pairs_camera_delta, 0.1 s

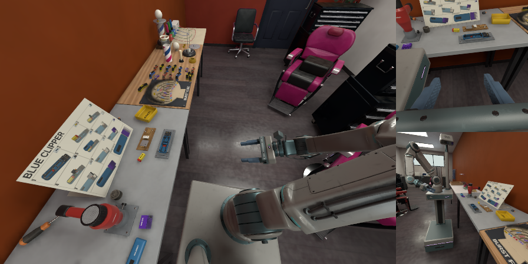R 210 91 606, -87 16 47, 16 -80 58, 74. Base. Camera 728, 0 -59 -81

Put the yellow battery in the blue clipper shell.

position x=-63 y=-6 z=+27 rotation rx=+0.0 ry=-5.1 rz=-10.4 grip=-30 | base forward=+0 left=+0 turn_left=+0.0
